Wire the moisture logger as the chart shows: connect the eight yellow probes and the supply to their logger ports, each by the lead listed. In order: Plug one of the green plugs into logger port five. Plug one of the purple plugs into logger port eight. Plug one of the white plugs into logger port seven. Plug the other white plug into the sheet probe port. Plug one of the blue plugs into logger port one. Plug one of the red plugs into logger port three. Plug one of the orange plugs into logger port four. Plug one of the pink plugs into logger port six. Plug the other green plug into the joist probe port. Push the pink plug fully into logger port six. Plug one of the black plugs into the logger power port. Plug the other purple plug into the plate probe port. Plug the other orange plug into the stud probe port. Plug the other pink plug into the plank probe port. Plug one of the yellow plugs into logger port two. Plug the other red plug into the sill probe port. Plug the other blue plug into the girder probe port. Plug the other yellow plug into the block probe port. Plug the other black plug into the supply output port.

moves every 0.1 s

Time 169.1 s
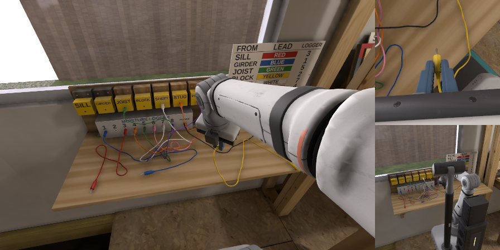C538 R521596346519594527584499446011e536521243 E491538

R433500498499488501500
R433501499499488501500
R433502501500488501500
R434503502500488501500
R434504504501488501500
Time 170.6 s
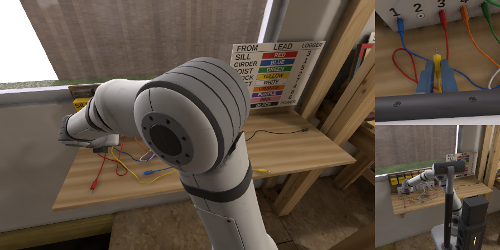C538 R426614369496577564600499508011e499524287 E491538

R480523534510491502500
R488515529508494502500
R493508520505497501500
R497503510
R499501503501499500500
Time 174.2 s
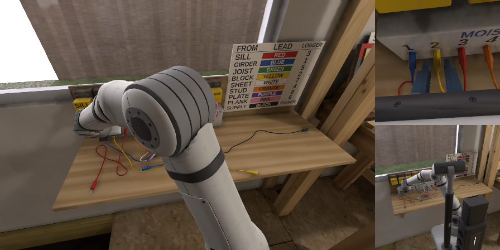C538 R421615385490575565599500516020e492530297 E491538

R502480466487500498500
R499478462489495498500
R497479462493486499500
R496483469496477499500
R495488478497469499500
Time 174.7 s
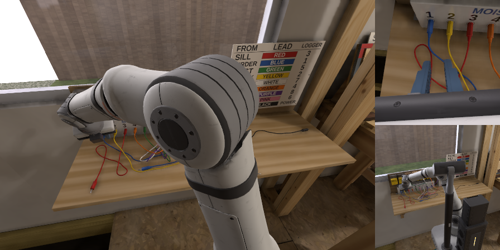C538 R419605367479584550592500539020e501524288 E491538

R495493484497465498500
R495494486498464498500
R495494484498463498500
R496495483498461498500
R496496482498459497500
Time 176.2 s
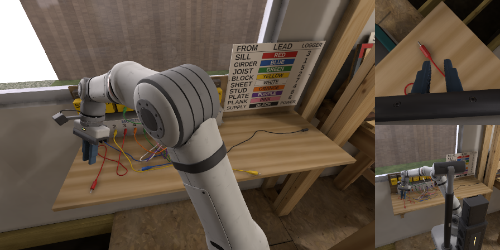C538 R417609341482590460409501542020e494530301 E491538

R504515493495458502500
R504515494495462501500
R503511496496473501500
R502505498498488501500
R501500499500497500500
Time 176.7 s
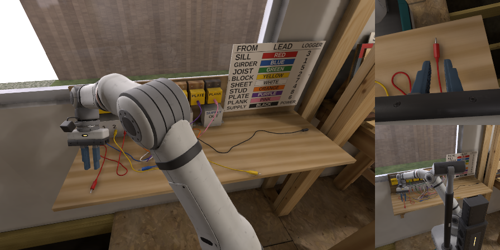C538 R419614339502586450400500495020e484538308 E491538

hold
hold
R501506496500501500500
R502515490
R502521486500501500500
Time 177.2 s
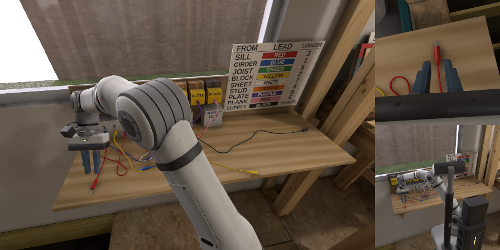C538 R419618336502587450400501496020e484538307 E491538

R502523486500501500500
R502520488
R501515491
R500509495
R500504498
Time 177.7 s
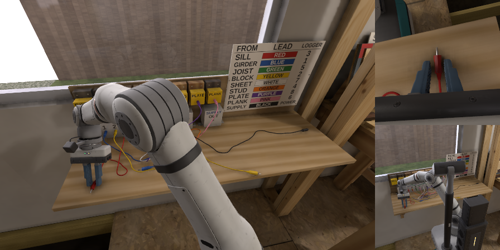C538 R420626331502587450400500497020e483537306 E491538

hold
hold
R500501500500500500480
hold
hold
hold
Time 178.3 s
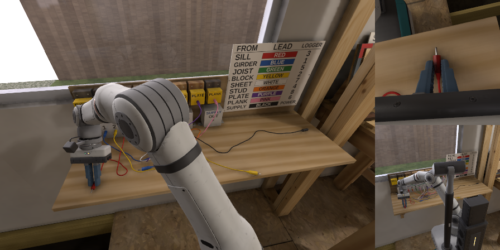C538 R420626331502587450400501497011e483537306 E491538

R500498500500502500500
R499489502500506500500
R498478504500512500500
R494472507500526500500
R490471510500540500500
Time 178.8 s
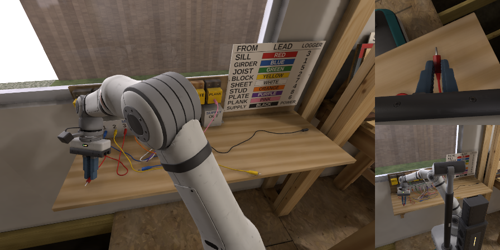C538 R418617333488587452403501525011e488534304 E491538

R488472514500546500500
R486474517500546500500
R485476520500546500500
R485477522500546500500
R485478523500546500500
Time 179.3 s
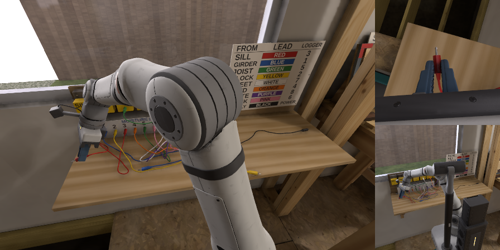C538 R410604344456587478456501590011e500526296 E491538

R485480524500547500500
R485481526500547500500
R486483527500546500500
R487485527500544500500
R489487526501543500500
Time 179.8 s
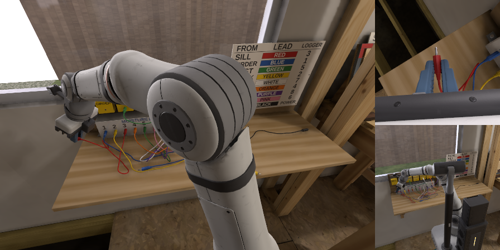C538 R403595358454587518537501593011e501524290 E491538

R491489527500543499500
R491490528500544499500
R493492530500545500500
R494494531501546500500
R497496530501540499500
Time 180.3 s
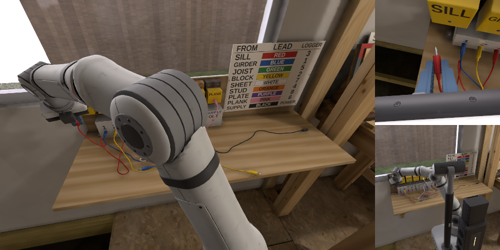C538 R399590373482587546593500537011e489530294 E491538

R498499526500530499500
R500500516500517500500
R500500507501507500500
hold
R500500499500500500500
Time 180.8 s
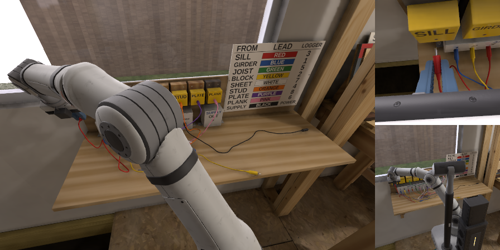C538 R399590379493586550599499515011e481536299 E491538

hold
R500500501
R500500506
R500500510
R499500509
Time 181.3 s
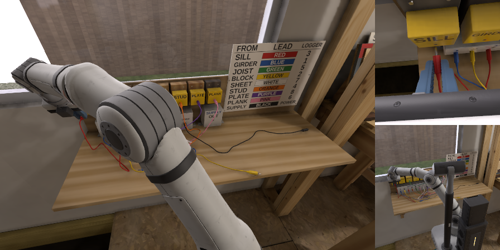C538 R399590382493587550599499516011e480537300 E491538

R499500506
R499500505
R499500508
R498502511
R498503511
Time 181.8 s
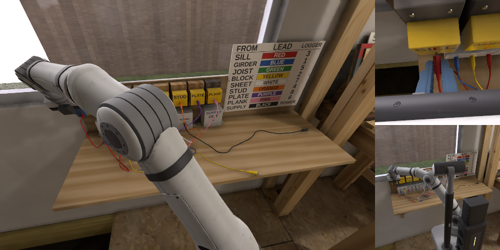C538 R398590385493587549599499515011e479538303 E491538

R498503512
R498503513
R498503510
hold
hold
R499502503
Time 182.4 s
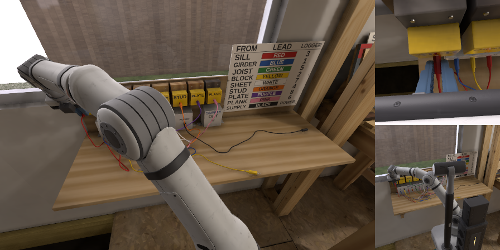C538 R398590387493587548599499515011e477540305 E491538

R500501499
R500501498
hold
hold
R500500498499500500510
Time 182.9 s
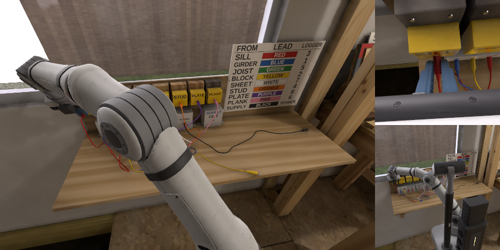C538 R398590386493586550599499516011e479539303 E491538

R500500498499500500509
hold
hold
R501495496500499500500
R502487488500498500500
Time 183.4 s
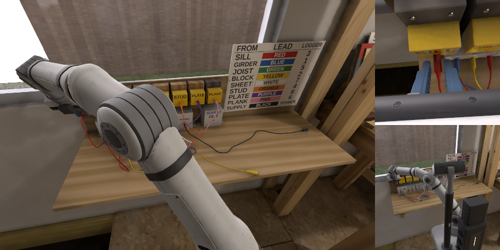C538 R399590385492587549599499516020e479538302 E491538

R507480479500492500500
R516479471500483500500
R528482469500476500500
R538488471500473500500
R544496475500473500500
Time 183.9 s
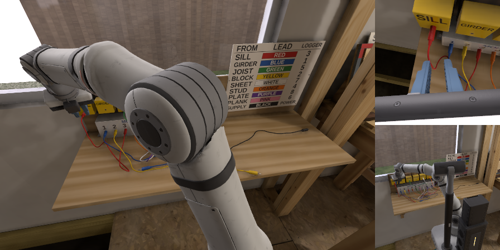C538 R409581371477587545588499547020e498525290 E491538

R547502478499473500500
R548506481499472500500
R549509485500472500500
R549512486500472500500
R549515487500472500500
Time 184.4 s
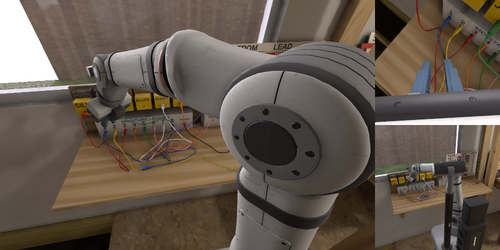C538 R435585361458587527554500584020e521518277 E491538

R548518488500472499500
R547521488500472499500
R546525488500471499500
R544529489500471500500
R539533490500473499500
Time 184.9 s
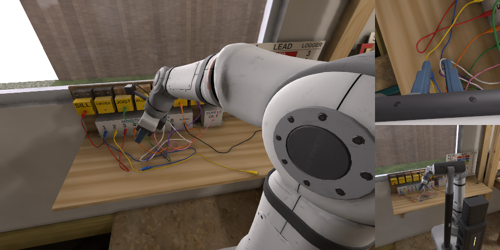C538 R460597354450586502505500600020e527518273 E491538

R530538491500474499500
R519537493500477499500
R508531495500483499500
R501521496500490499500
R499509498500495500500
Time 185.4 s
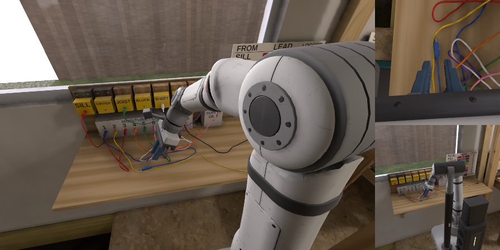C538 R469613350453587485470501595020e524519282 E491538

hold
hold
R500500500
R496505499
R490513496500501499500
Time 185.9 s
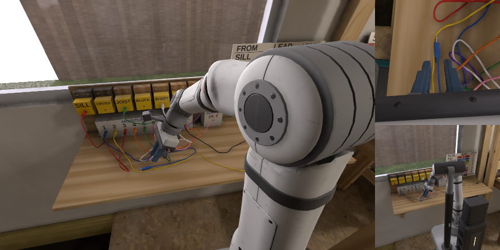C538 R467615350453587484469500595020e524519283 E491538

R485519494
R485521494500501500500
R487519495
R491515496
R495509498
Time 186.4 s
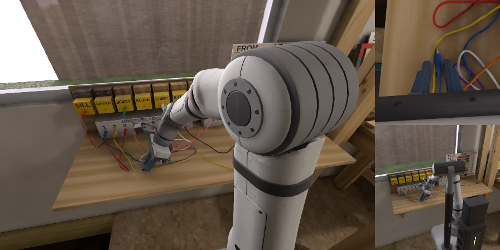C538 R461625348453587485470501595020e520520288 E491538

R498504500
hold
hold
hold
R500500500500501500480
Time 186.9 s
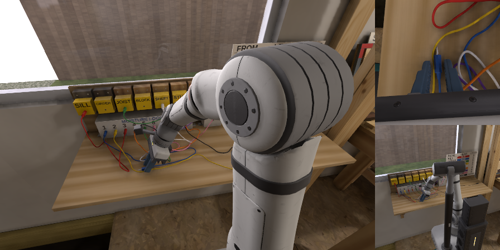C538 R460626348453587485470501595020e520520288 E491538

hold
hold
hold
R499494498
R496484494
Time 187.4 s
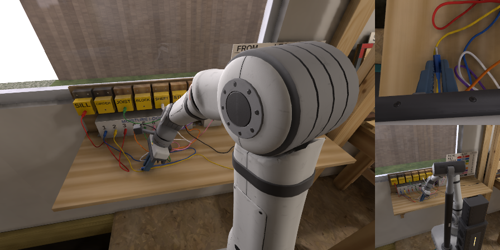C538 R460624347453587485471501596010e520520287 E491538

R495474491
R495469490500499500500
R496475493
R498488496
hold
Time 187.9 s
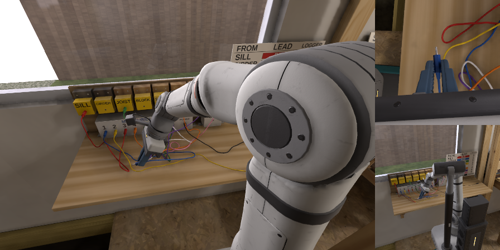C538 R458613343453587485470501595010e523518279 E491538

hold
R499490502500507500500
R497479504500514500500
R491473504501520500500
R483474505500523500500
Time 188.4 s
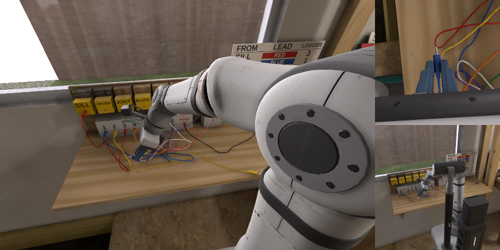C538 R455605345451587496492500600010e526518274 E491538

R477476507500525500500
R473479509500525501500
R471483510500525501500
R470486511500526500500
R470488513500526500500
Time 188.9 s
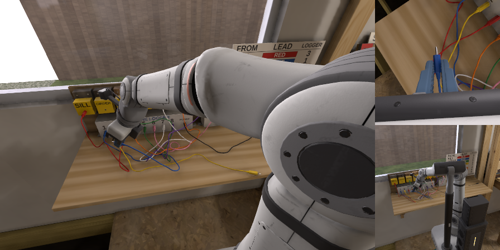C538 R440595351455587519538499592010e526518271 E491538

R470490515500526501500
R472491517500526501500
R473493519499526500500
R474494522499526500500
R476495524500525500500
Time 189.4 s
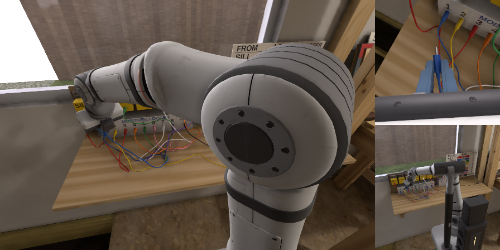C538 R426591361469587538576500565010e516519279 E491538

R480496527500525500500
R483497529500526500500
R486499531500526500500
R490499532501525500500
R494500529501519501500
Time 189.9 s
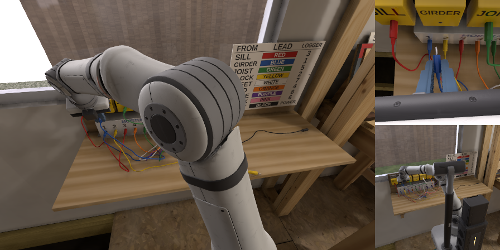C538 R419590377489587548597499524010e499525291 E491538

R496500524501513501500
R499499513500507500500
hold
hold
hold
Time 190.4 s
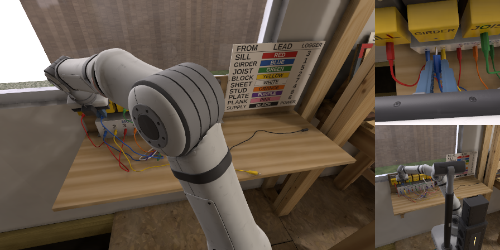C538 R418590382493587549599500515010e494528295 E491538

R500500501
R500500505
R499499508
R499499508
R499499507
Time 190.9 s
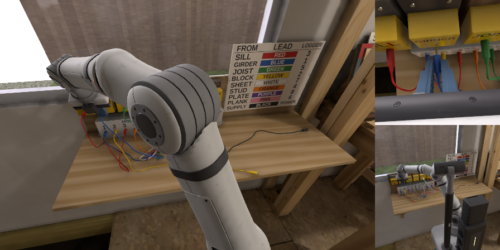C538 R418589385493587549599499516010e493529297 E491538

R499500506
R499500506
R499500508
R498501511
R498501512
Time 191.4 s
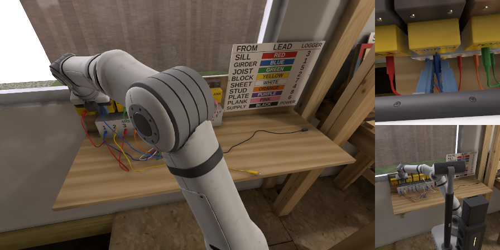C538 R417590388493587548599499516010e492530300 E491538

R498501512
R498501511
hold
hold
R499500503
R500499499
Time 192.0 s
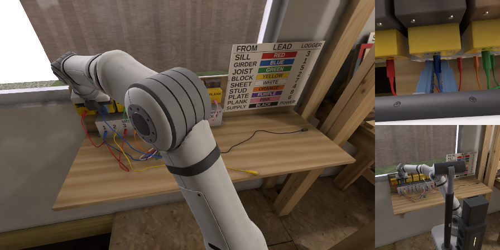C538 R417590389493588548599499516010e491531301 E491538

hold
hold
R500499499500500500510
R500499499500500500509
hold
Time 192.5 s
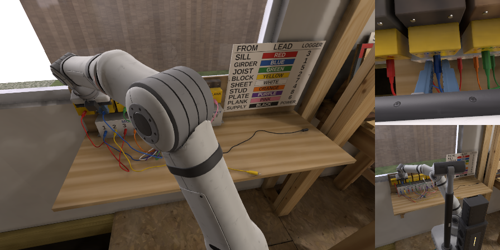C538 R417589389493587549599499516017e492531300 E491538

hold
R500499498
R502492492500501500500
R505484485500503500500
R515480477500509500500
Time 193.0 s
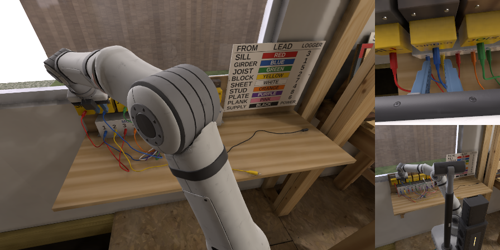C538 R419585384494587549599500512019e493529297 E491538

R527481472500515500500
R542485470500520500500
R553491472500523499500
R560497476500525499500
R563500479499525499500
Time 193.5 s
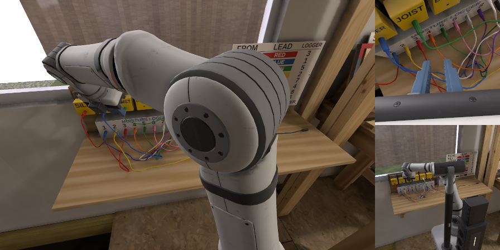C538 R444580370514586548596500473019e507522285 E491538

R564503481499525500500
R564505482500525500500
R564506483500525499500
R564508484499525499500
R564510485499525499500
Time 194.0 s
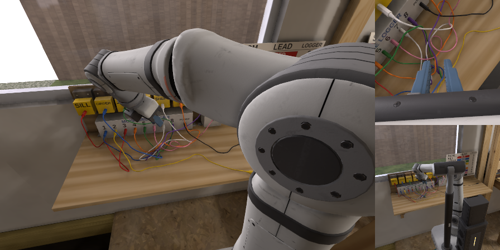C538 R477583360533587538575500434019e522518274 E491538

R563511486499525499500
R563512486500525499500
R563514486500525499500
R562515486499524500500
R561517487499524500500
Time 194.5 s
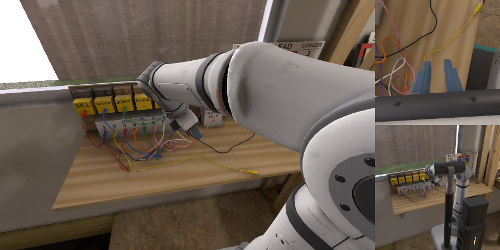C538 R510590353546587520539500408019e531518265 E491538

R560519488500525499500
R560521488500525499500
R558523488500525499500
R555526488500524499500
R546528490500522500500
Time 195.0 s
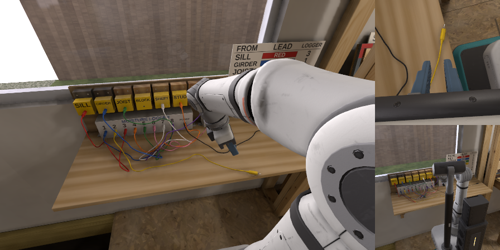C538 R540602346550586498496500400019e531518262 E491538

R537529493500519500500
R526527495500514499500
R516522496500509499500
R507513498500505500500
hold
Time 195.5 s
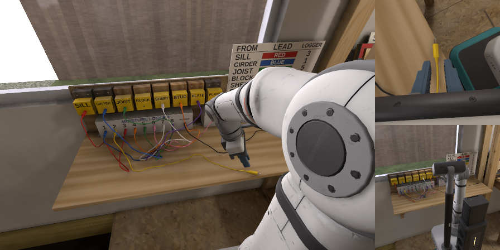C538 R550613343549587488476500403019e529518269 E491538

hold
hold
R507509499
R514518499
R517523498
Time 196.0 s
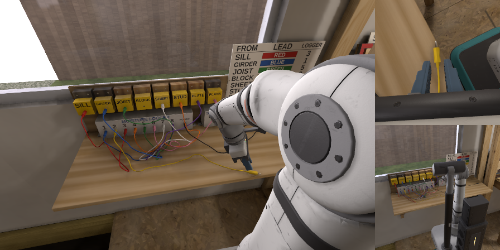C538 R554618343549587488477500403019e529518271 E491538

R515521498
R511518498
R507513499
R504507499
hold
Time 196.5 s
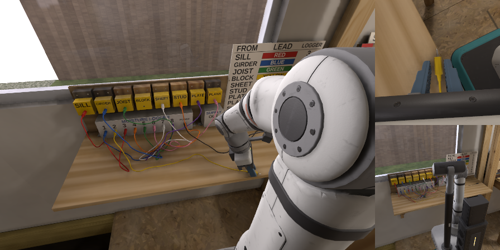C538 R558625342549587488477500403019e529518275 E491538

hold
hold
R500499500500500500480
hold
R500500500
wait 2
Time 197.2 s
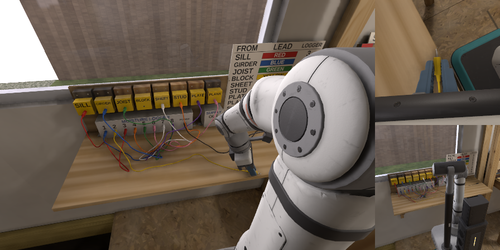C538 R558625342549587488477500403011e529518275 E491538

hold
R499494500500499500500
R497483501500497500500
R491472503500492500500
R482464505500484500500
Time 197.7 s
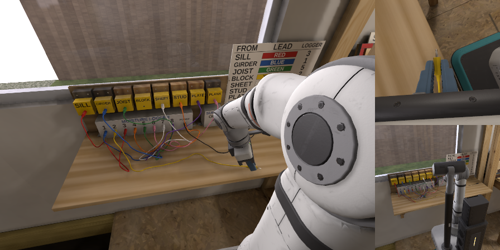C538 R556617343550586493485500401011e529518270 E491538

R470461508500477500500
R458462510500473500500
R449466513500471500500
R444470514499471500500
R442474516499471501500
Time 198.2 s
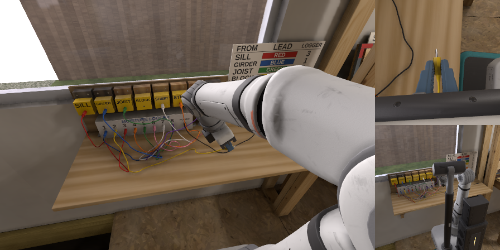C538 R531598350548586517535499406010e533518257 E491538

R440477517500470501500
R439480517500470501500
R438482518500470501500
R437485520500470501500
R436487521500470500500
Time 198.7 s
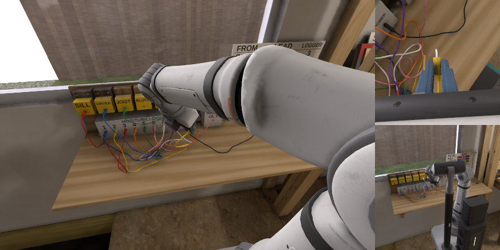C538 R498588359532586539579499438010e534518262 E491538

R436490524500470500500
R436493526500470501500
R438496528500470501500
R440500532500470501500
R447506535500472501500
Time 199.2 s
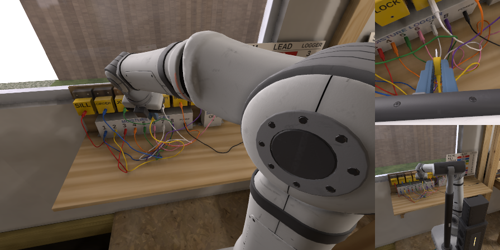C538 R466585374507587549599499488010e523518275 E491538

R459512537501475501500
R473512535501480501500
R485510530501486501500
R494506521501492501500
hold
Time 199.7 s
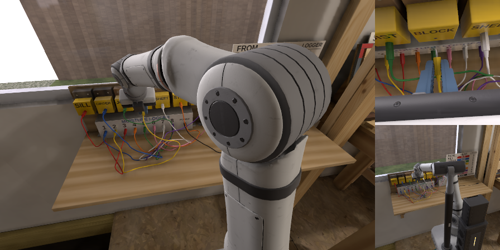C538 R456590389493586550599499516010e515520286 E491538

R500501502
R500500500
hold
R500500503
R499499508
R498499511
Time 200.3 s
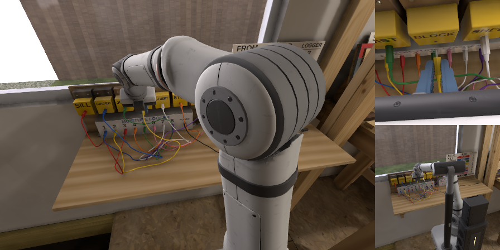C538 R455590390493586550599499516011e514521288 E491538

R498499509
R499499506
R499499505
R499500507
R499501510
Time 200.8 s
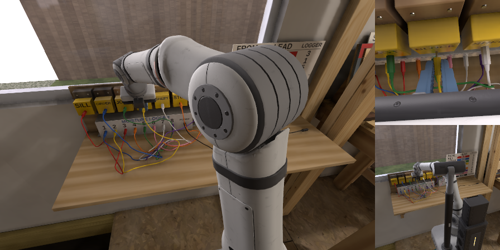C538 R455590394493587549599499515011e512522291 E491538

R498501512
R498501513
R498502513
hold
hold
